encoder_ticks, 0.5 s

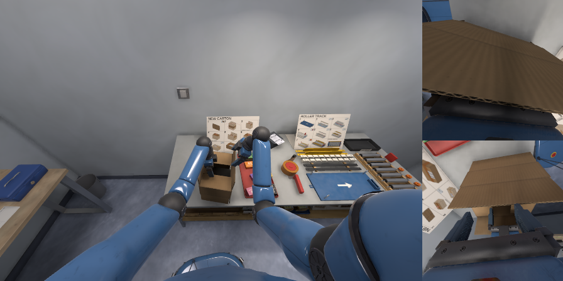R joints 12 22 105 27 -115 -73, 565 -223 304, 22 37 -90, -95 28 -12, 92. L joints -28 39 58 10 -94 -73, 580 -97 197, -3 -17 -98, 98 -21 1, 93. Torso joints 825. Base. Camera 107 -13 933, 69 -12 -72, -17 -99 0
2181,2295,3240,2351,740,1215,92,1725,2497,2705,2157,978,1221,93,825,0,0,2048

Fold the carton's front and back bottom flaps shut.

2142,2306,3113,2408,792,1224,94,1725,2499,2700,2158,980,1225,94,823,0,0,2048
